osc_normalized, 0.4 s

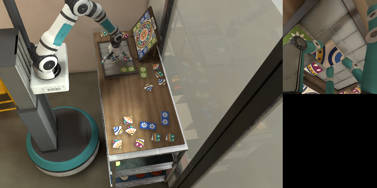R 483 229 89, 0 5 -100, -2 100 5, 54, tips 0 -35 147, 99 -33 140, 21 28 147, -20 28 146, -99 -32 139. Base. Camera 313 -1005 1539, 17 52 -83, 98 -18 9

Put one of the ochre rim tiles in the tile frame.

[-0.286, 0.629, -0.094, 0.021, -0.001, 0.046, 0.51, 0.000, 0.000, 0.000, 0.000, 0.000, 0.000, 0.000, 0.000, 0.000, 0.000, 0.000, 0.000, 0.000, 0.000, 0.000, 0.000, 0.000, 0.000]
